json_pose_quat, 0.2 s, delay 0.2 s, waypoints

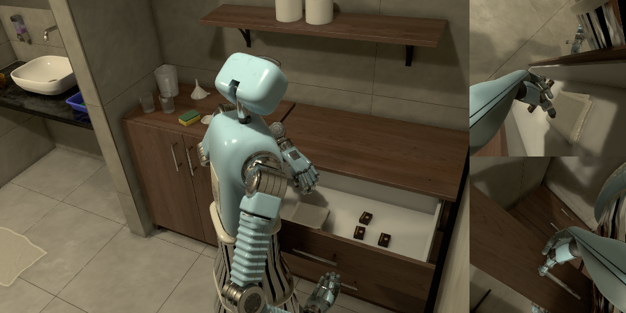R 248 -194 27, 56 59 58, 42 40 -81, 35, tips 16 63 127, 25 115 127, 7 115 127, -11 116 122, -28 119 106. L 277 168 140, 0 -1 -100, -26 96 -2, 31, tips 16 -65 127, 25 -113 127, 6 -113 127, -11 -114 122, -27 -117 106. Camera -218 -1079 1314, 16 79 -60, 96 -27 -11
{"right": {"position": [0.248, -0.194, 0.027], "rotation": [0.821, -0.428, 0.165, -0.339], "gripper": 0.035, "thumb": [0.016, 0.063, 0.127], "index": [0.025, 0.115, 0.127], "middle": [0.007, 0.115, 0.127], "ring": [-0.011, 0.116, 0.122], "little": [-0.028, 0.119, 0.106]}, "left": {"position": [0.277, 0.168, 0.140], "rotation": [0.001, -0.132, 0.991, -0.008], "gripper": 0.031, "thumb": [0.016, -0.065, 0.127], "index": [0.025, -0.113, 0.127], "middle": [0.006, -0.113, 0.127], "ring": [-0.011, -0.114, 0.122], "little": [-0.027, -0.117, 0.106]}}

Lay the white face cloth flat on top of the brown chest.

{"right": {"rotation": [0.820, -0.431, 0.158, -0.342], "thumb": [0.016, 0.062, 0.127], "index": [0.026, 0.116, 0.127]}, "left": {"position": [0.226, 0.140, 0.082], "rotation": [0.001, -0.167, 0.986, -0.010], "thumb": [0.016, -0.065, 0.126], "middle": [0.006, -0.112, 0.127]}}
